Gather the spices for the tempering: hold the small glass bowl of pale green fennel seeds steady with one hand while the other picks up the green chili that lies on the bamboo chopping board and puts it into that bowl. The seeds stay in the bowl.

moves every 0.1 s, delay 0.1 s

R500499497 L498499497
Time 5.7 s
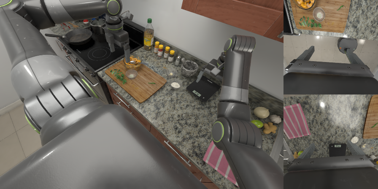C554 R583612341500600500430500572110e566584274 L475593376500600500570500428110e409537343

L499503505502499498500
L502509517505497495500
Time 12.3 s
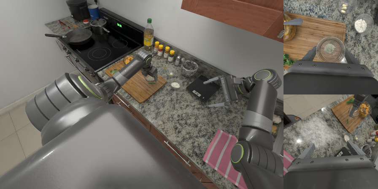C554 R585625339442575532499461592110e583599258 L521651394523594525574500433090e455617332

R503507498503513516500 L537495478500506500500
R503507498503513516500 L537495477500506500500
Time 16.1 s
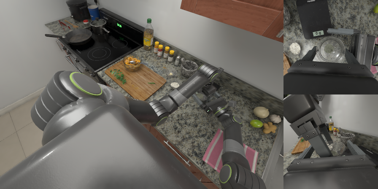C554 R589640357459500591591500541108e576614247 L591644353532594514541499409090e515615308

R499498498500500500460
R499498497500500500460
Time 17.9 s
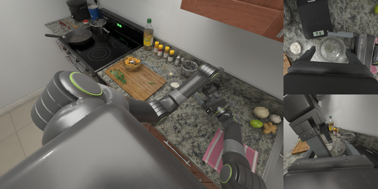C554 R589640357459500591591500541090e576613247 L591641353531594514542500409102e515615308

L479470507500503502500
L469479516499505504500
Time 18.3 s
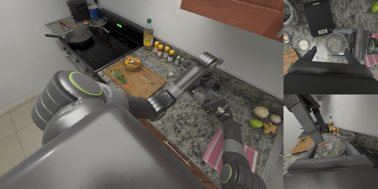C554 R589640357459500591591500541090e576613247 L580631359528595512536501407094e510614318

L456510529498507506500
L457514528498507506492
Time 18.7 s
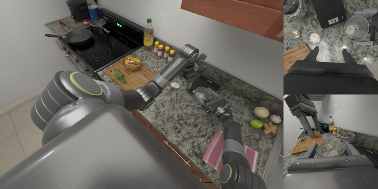C554 R589640357459500591591500541090e576613247 L561637372520598507525501403078e496614329

L460522526499507506500
L460522526500507506492
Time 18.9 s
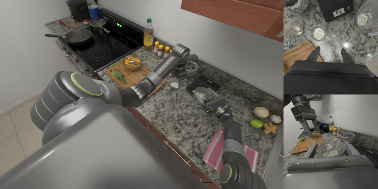C554 R589640357459500591591500541090e576613247 L552641378516599505520501402070e489614333

L460522526500507506500
R499498497 L461522525499507506492
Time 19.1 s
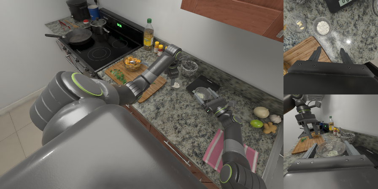C554 R589640357459500591591500541090e577613247 L544647384511599503514502401062e483613336

L462521525499506506500
L464519523499506505492
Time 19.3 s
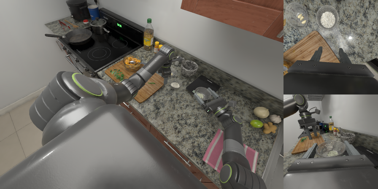C554 R590640356459500591591500541090e577614247 L535652390507600502509501400054e480611339

L469516520500505504500
L476512515500504504492
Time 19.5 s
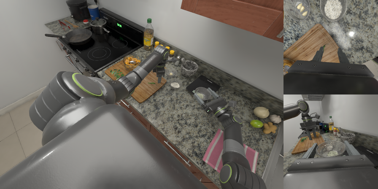C554 R590640356459500591591500541090e577614247 L527656396503600501504500400046e477610341

L483508509500503503500
L490504505500502502492
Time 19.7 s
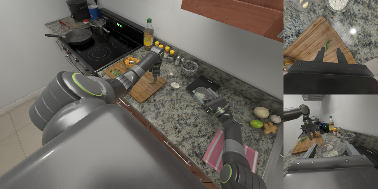C554 R590640356459500591591500541090e577614246 L523659399501600500501500400038e476609342

hold
L500498499501500500500
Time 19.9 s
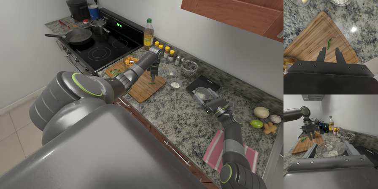C554 R590640356459500591591500541090e577614246 L521660400500600500500500400030e476609342

L500498498
hold
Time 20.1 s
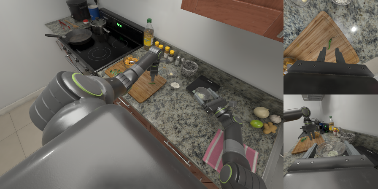C554 R590640356459500591591500541090e577614247 L521660400500600500500500400030e475609342

L500505498
L502515500500499500497
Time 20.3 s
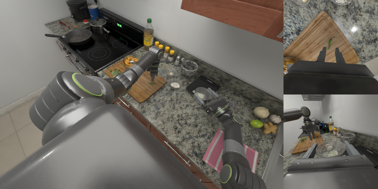C554 R590640356459500591591500541090e577614247 L521660401500600501500501400030e476609342

L502522501
L502523500
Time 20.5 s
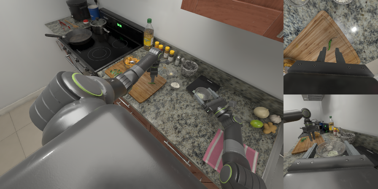C554 R590640356459500591591500541090e577614247 L521665401500600500501500400030e478609342

L501521499
L500516499
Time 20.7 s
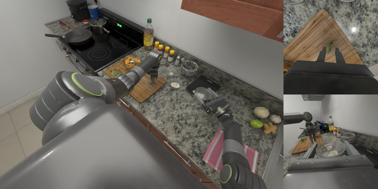C554 R590640356459500591591500541090e577614246 L522671401500600500501500400029e479609341

L500510498
hold
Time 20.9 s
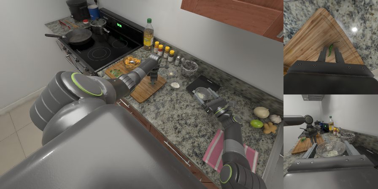C554 R590640356459500591591500541090e577614246 L522674401500600500501500400027e480609341

hold
hold
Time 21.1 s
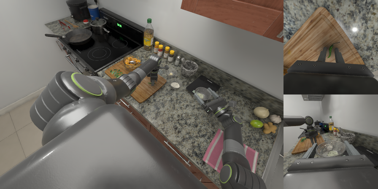C554 R590640356459500591591500541090e577614247 L522674402500600500501500400027e481609341

L500499498500500500497
hold
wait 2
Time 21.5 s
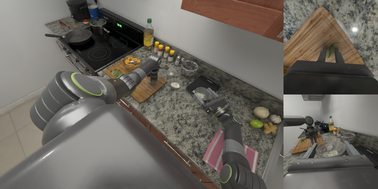C554 R590640356459500591591500541090e577614247 L522674402500600500501500400027e481609341

hold
L499499498500500500497
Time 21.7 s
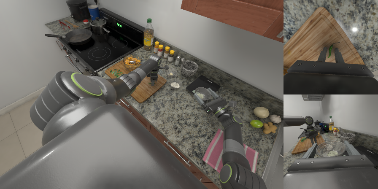C554 R590640356459500591591500541090e577614247 L522674402500600500501500400024e481609341

hold
L499499498500500500497
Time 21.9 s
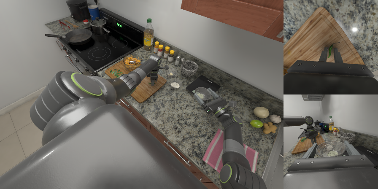C554 R590640356459500591591500541090e577614247 L522674402500600500501500400021e481609341

hold
L499499498501500500497
